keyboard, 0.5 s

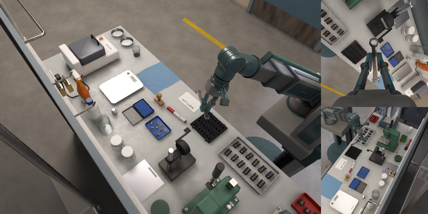R 183 743 500, -24 95 -19, -97 -25 -6, 12. Base. Camera 1042, 0 83 56, 100 0 0

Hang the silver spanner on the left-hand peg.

> a68 r83 w8 k11 e17 j3 x12
